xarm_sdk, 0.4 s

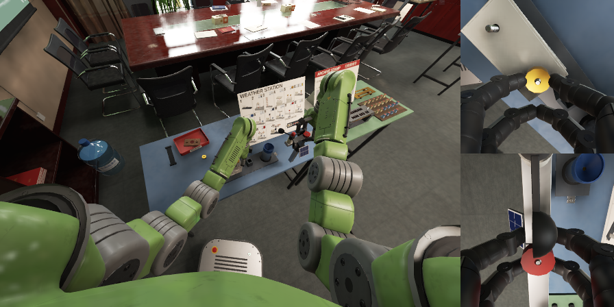R 596 -288 273, -1 0 -100, 86 51 -1, 16, tips 18 -15 145, 18 17 145, -18 17 145, -18 -16 145. L 533 -5 115, 0 0 -100, 98 -18 0, 20, tips 19 18 146, 18 -18 146, -18 -6 143, -18 5 143. Base. Camera 107 5 807, 56 6 -83, 10 -99 0
right.set_servo_cartesian([596.0, -287.6, 272.9, -179.6, -0.2, 120.4])
right.set_gripper_position(110)
right.move_thumb(18.2, -15.3, 145.3)
right.move_index(18.4, 17.0, 145.2)
right.move_middle(-18.4, 16.8, 145.2)
right.move_ring(-18.4, -15.6, 145.1)
left.set_servo_cartesian([532.6, -4.6, 114.7, 179.8, -0.2, 79.4])
left.set_gripper_position(133)
left.move_thumb(18.6, 17.8, 146.3)
left.move_index(18.4, -17.9, 146.2)
left.move_middle(-18.4, -6.4, 142.5)
left.move_ring(-18.4, 5.2, 142.7)
base.move(0.0, 0.0, 0.0)

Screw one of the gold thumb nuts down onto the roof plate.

right.set_servo_cartesian([595.6, -287.2, 274.4, -179.6, -0.1, 120.4])
right.set_gripper_position(12)
right.move_thumb(18.1, 22.8, 120.2)
right.move_index(17.4, -36.0, 99.2)
right.move_middle(-19.4, -35.2, 103.2)
right.move_ring(-19.4, 35.3, 100.1)
left.set_servo_cartesian([518.7, 5.8, 115.4, 179.9, -0.1, 26.0])
left.set_gripper_position(34)
left.move_thumb(18.5, 5.8, 141.6)
left.move_index(18.4, -1.4, 139.6)
left.move_middle(-18.4, 0.8, 139.1)
left.move_ring(-18.4, -1.8, 139.2)
base.move(-0.1, 0.0, 0.0)
